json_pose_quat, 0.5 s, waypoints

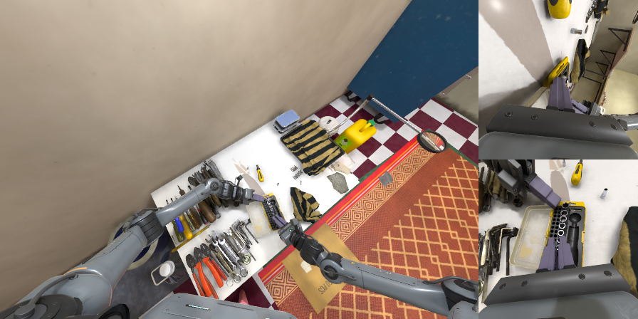R 300 -165 52, 52 51 -68, 68 -73 -2, 9. L 390 -84 35, 2 -88 -48, 1 -48 88, 0. Base. Camera 220 8 880, 41 6 -91, 14 -99 0
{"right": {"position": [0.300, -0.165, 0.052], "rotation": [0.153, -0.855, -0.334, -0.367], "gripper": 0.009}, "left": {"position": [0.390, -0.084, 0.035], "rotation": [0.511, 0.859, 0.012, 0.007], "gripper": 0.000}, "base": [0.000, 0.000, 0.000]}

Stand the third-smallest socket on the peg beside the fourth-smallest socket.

{"right": {"position": [0.299, -0.162, 0.047], "rotation": [0.142, -0.859, -0.338, -0.357], "gripper": 0.019}, "left": {"position": [0.386, -0.082, 0.027], "rotation": [0.503, 0.864, 0.012, 0.007]}}
